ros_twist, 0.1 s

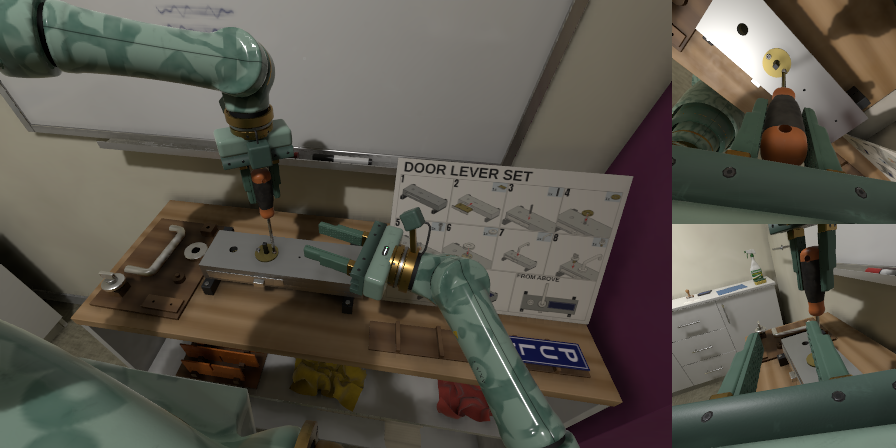R 436 -129 223, 25 97 -1, 97 -25 3, 44. L 519 -12 240, -2 0 -100, 52 -85 -1, 33. Base. Camera 105 -202 584, 72 10 -69, 15 -99 1

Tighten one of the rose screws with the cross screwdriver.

right_twist: {linear: {x: 0.000, y: 0.000, z: 0.000}, angular: {x: 0.00, y: 0.00, z: 0.00}}
right_gripper: {position: 0.044}
left_twist: {linear: {x: -0.002, y: -0.007, z: -0.004}, angular: {x: -0.09, y: -0.02, z: -2.19}}
left_gripper: {position: 0.000}
cmd_vel: {linear: {x: 0.000, y: 0.000}, angular: {z: 0.00}}
